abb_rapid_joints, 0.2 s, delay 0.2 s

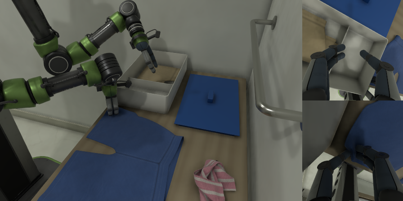R joints -54 28 67 39 -87 102, 356 281 18, 0 0 -100, 68 -73 0, 12, tips 0 -14 145, 12 15 146, -12 15 147. L joints 51 5 116 58 -109 84, 447 470 142, 42 5 -90, 43 -89 15, 35, tips 0 27 146, 12 -26 147, -12 -26 147. Torso joints 542. Base. Camera 810 -286 574, -36 73 -58, 90 44 -1
T_ROB_R: MoveAbsJ [-54.2,28.0,66.8,39.2,-86.6,101.7], vmax, fine, tool0;
T_ROB_R: g_MoveTo 11.9;
T_ROB_R: Set_thumb [0.0,-13.9,145.0];
T_ROB_R: Set_index [11.5,15.4,146.2];
T_ROB_R: Set_middle [-11.5,14.8,146.6];
T_ROB_L: MoveAbsJ [51.1,4.9,115.6,58.3,-109.4,84.2], vmax, fine, tool0;
T_ROB_L: g_MoveTo 35.4;
T_ROB_L: Set_thumb [0.0,26.7,145.5];
T_ROB_L: Set_index [11.5,-25.8,146.7];
T_ROB_L: Set_middle [-11.5,-25.8,146.7];
Set_torso [541.9];
Set_base [0.0,0.0,0.0];

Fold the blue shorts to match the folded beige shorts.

T_ROB_R: MoveAbsJ [-54.2,27.9,66.6,39.3,-86.4,101.5], vmax, fine, tool0;
T_ROB_R: g_MoveTo 0.0;
T_ROB_R: Set_thumb [0.0,-7.2,145.0];
T_ROB_R: Set_index [11.5,8.8,146.2];
T_ROB_R: Set_middle [-11.5,7.2,146.7];
T_ROB_L: g_MoveTo 35.8;
T_ROB_L: Set_thumb [0.0,26.9,145.6];
T_ROB_L: Set_index [11.5,-25.5,146.7];
T_ROB_L: Set_middle [-11.5,-25.5,146.7];
Set_base [0.0,-0.2,0.0];
